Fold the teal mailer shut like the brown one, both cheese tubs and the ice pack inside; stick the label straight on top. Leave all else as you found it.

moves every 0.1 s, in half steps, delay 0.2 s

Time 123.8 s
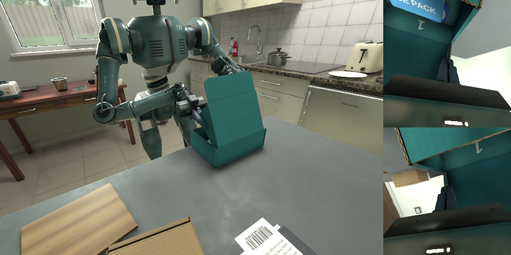C528 R513569380544526414589496545002e417565408 L556562408546554430582504557002e572556504

R490526506472490491500 L494524516479510477500
R490526504472490493500e476496497 L496522514481510478518
R494518502482494498500 L496514508490508486500
hold
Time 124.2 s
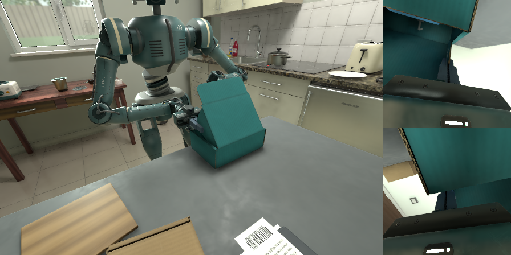C528 R511573381551502414586500551002e410566409 L555567411549532419586500551005e572558517

R500504500
L500498506500500500500
L481486536
L468478565502502500500e505490536
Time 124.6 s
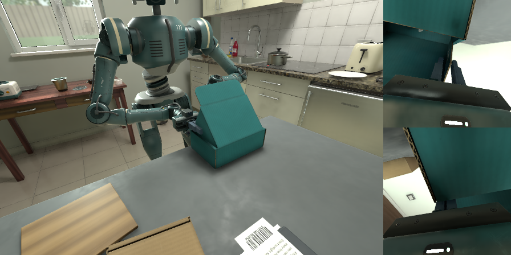C528 R511574381552499414586501552002e410566409 L554568412548531418587499550020e572557518

L499480558510510496500e533454547
L539484537518520492500e557416555
L559488527522526491500e563392559
L559488525522526491537
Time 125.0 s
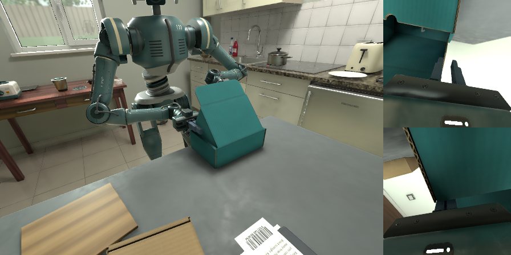C528 R511574381552499414586501552002e410565409 L554564423542535416590493543020e578548528

L560482521522526493500
L556474517524526493500
L546460503524526491500
L532448487522526493500
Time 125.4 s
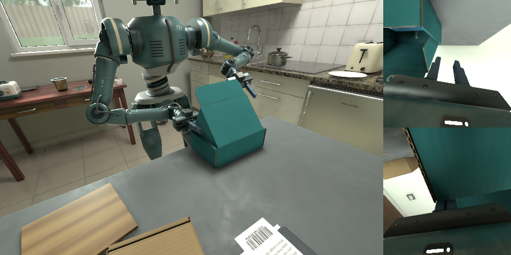C528 R511574381552499414586501552002e410566409 L567560428528548417596481521041e587524540

L519440472522526493500
L507438466524526493500
L501440464524526493500
L499442464522526493500
